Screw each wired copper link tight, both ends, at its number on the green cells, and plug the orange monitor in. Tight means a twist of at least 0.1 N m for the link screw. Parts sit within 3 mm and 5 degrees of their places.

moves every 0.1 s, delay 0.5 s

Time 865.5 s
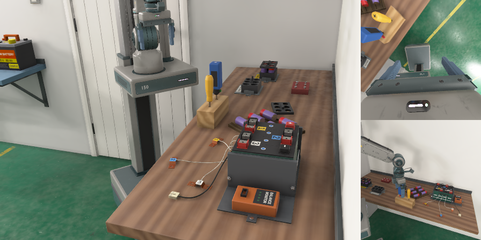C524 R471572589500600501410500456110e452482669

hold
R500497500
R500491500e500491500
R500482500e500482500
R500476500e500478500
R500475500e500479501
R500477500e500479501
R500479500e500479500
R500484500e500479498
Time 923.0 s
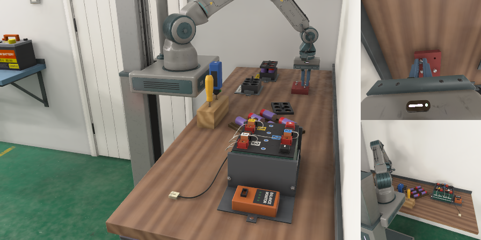C524 R633638645500600500407500536009e571516650

R476476459
R475483456
R474486455
R473490454
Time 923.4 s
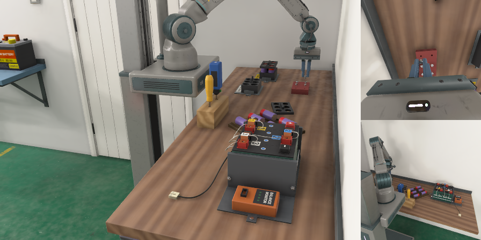C524 R631625641500600500407500536009e566507648

R473492454
R472494454
R472495453
R473496453
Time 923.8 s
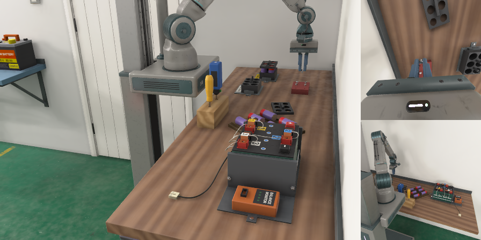C524 R622614624501600500407500536009e558495639

R473497453
R473497454
R473497454
R472497453
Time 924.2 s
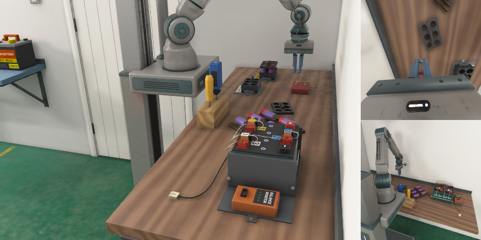C524 R610610605501600501407500536009e553488628

R472497453
R472497454
R473496454500500501500
R473496453
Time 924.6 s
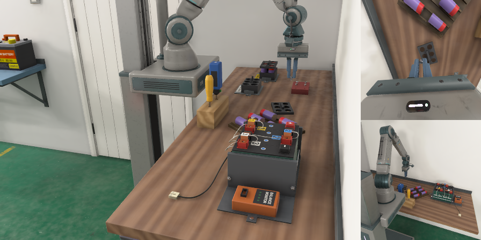C524 R598609584501600501407500536009e549484617

R473497453
R473497454
R473497454
R473497453499500500500
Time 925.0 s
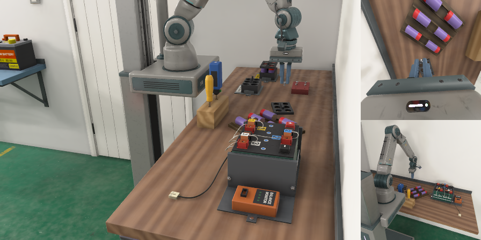C524 R585607562501600501407500536009e544483603

R472497453
R472496453
R473496454
R473497454
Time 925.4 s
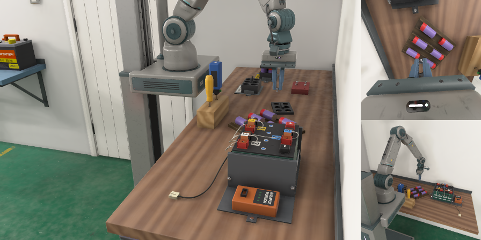C524 R573606541500600501407500536009e541484592

R473497454
R473498454
R475500456
R478503462
